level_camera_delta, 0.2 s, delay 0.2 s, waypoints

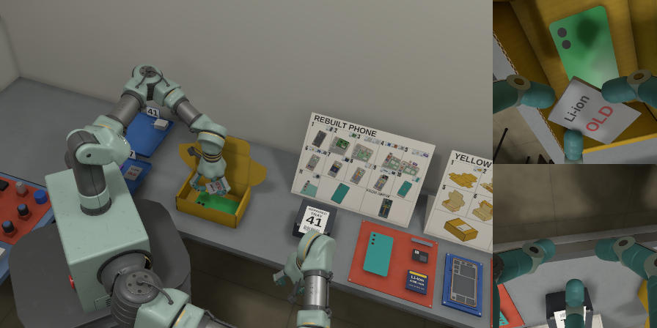R 195 1190 745, -10 97 24, -61 -25 75, 40, tips 0 -28 147, 25 14 146, -24 14 146. L -46 1247 1126, -1 100 0, 16 0 99, 46, tips 0 33 133, 23 -13 131, -29 -18 134. Base. Camera 2151, 4 71 71, 100 -6 0

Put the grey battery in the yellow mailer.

R499499500500500500501t500500500i500500500m500501500 L519500496500521499484t500495498i500500500m505506497 B500500500
